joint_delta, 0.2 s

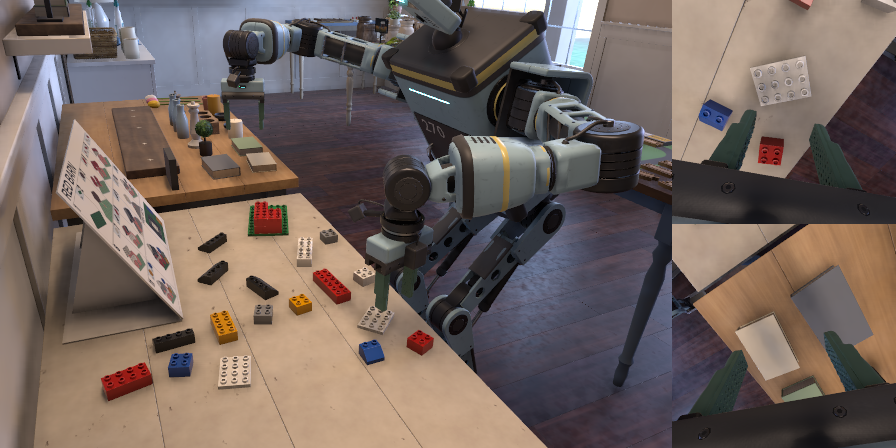R joints 141 49 -103 92 102 -90 -30, 559 -304 178, 0 0 -100, 95 -32 0, 77. L joints 129 67 -103 95 -88 81 -47, 518 435 66, 0 -1 -100, -96 -27 0, 54. Torso joints 316. Base. Camera 936 1053 561, -39 -81 -44, -90 43 3

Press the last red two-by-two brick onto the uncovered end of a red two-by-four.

R499500500500499501500500 L493538499469497495463500 T502 B500500500
